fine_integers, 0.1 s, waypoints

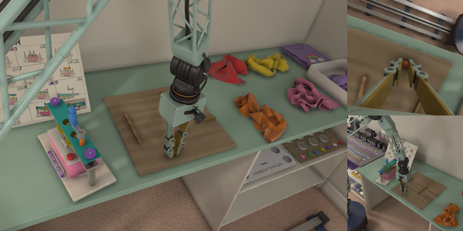R 735 -144 34, 0 0 -100, -87 49 0, 17. Base. Camera 78 -310 780, 72 20 -66, 39 -91 14
73492,-14436,3382,15830,-27098,7,1665,0,0,0

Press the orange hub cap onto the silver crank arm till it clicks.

72809,-13802,7151,15839,-27110,25,0,4,8,4
